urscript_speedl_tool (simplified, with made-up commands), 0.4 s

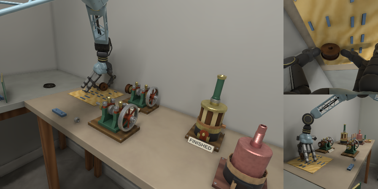R -227 356 1016, -3 98 17, -79 9 -61, 58, tips 0 -42 166, 30 125 157, 0 39 168, -30 123 158. Base. Camera 1253, 3 36 93, 100 -9 0

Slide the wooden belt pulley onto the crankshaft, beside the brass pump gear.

speedl(in_tool([0.005, 0.002, 0.024, 0.00, 0.00, 0.00]), a=5)
rq_move(178)
set_thumb([0.000, 0.010, -0.016])
set_index([0.000, 0.000, 0.000])
set_middle([0.000, -0.017, -0.015])
set_ring([0.000, 0.000, 0.000])
set_base([0.000, 0.000, 0.000])
